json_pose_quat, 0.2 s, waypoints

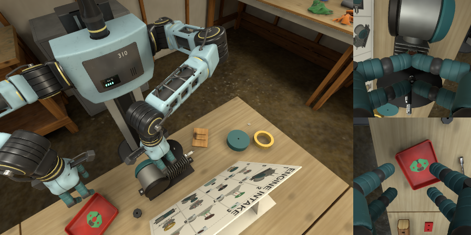R 411 -266 216, 0 0 -100, 100 0 0, 41, tips 18 -29 131, 19 29 131, -19 28 131, -19 -29 131. L 449 -33 183, 0 0 -100, -99 -17 0, 0, tips 19 6 109, 19 -7 109, -19 -8 109, -19 8 109. Base. Camera 706 -87 723, -54 28 -79, 54 84 -7
{"right": {"position": [0.411, -0.266, 0.216], "rotation": [0.001, -0.707, -0.707, -0.002], "gripper": 0.041, "thumb": [0.018, -0.029, 0.131], "index": [0.019, 0.029, 0.131], "middle": [-0.019, 0.028, 0.131], "ring": [-0.019, -0.029, 0.131]}, "left": {"position": [0.449, -0.033, 0.183], "rotation": [0.001, 0.764, -0.646, -0.002], "gripper": 0.000, "thumb": [0.019, 0.006, 0.109], "index": [0.019, -0.007, 0.109], "middle": [-0.019, -0.008, 0.109], "ring": [-0.019, 0.008, 0.109]}, "base": [0.000, 0.000, 0.000]}

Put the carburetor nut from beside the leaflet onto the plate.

{"right": {"rotation": [0.001, -0.707, -0.707, -0.001], "gripper": 0.042, "middle": [-0.019, 0.029, 0.131]}, "left": {"position": [0.437, -0.032, 0.182], "rotation": [0.001, 0.527, -0.850, -0.003], "thumb": [0.019, 0.005, 0.108], "index": [0.019, -0.006, 0.108], "middle": [-0.019, -0.005, 0.107], "ring": [-0.019, 0.005, 0.107]}}
